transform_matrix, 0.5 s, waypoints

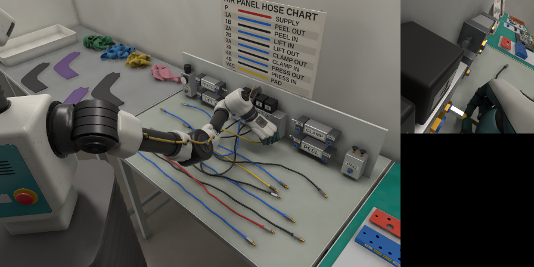R 387 -676 29, 17 -18 -97, -71 -70 1, 0, tips 17 37 107, 19 53 108, 7 46 63, -10 43 55, -22 42 51. Base. Camera -546 -407 854, 78 0 -63, -6 -100 -7
matrix: 0.684 -0.710 0.167 0.387 -0.686 -0.704 -0.183 -0.676 0.247 0.011 -0.969 0.029; gripper: 0.000; thumb: 0.017 0.037 0.107; index: 0.019 0.053 0.108; middle: 0.007 0.046 0.063; ring: -0.010 0.043 0.055; little: -0.022 0.042 0.051
base: 0.000 0.000 0.000

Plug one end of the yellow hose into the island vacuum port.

matrix: 0.683 -0.711 0.169 0.387 -0.687 -0.703 -0.183 -0.677 0.249 0.009 -0.968 0.030; gripper: 0.001; thumb: 0.018 0.031 0.107; index: 0.018 0.063 0.108; middle: 0.006 0.044 0.073; ring: -0.010 0.041 0.065; little: -0.022 0.041 0.057
